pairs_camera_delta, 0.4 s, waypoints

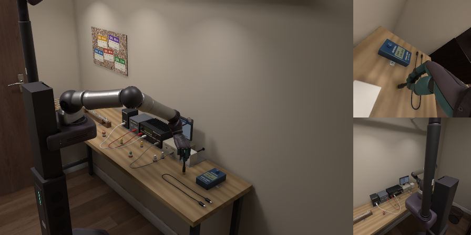R 42 221 1691, -4 92 40, 50 36 -79, 0, tips 16 41 125, 24 53 125, 6 57 125, -10 43 56, -22 42 51. Base. Camera 969, 4 -92 -40

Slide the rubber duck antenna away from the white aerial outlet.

position x=+0 y=+0 z=+0 rotation rx=+0.0 ry=+0.0 rz=-0.1 grip=+23 thumb thumb_x=+0 thumb_y=-14 thumb_z=+0 index index_x=+1 index_y=+14 index_z=+0 middle middle_x=+0 middle_y=+14 middle_z=+0 ring ring_x=+0 ring_y=-2 ring_z=+2 little little_x=+0 little_y=-2 little_z=+2 | base forward=+0 left=+0 turn_left=+0.0
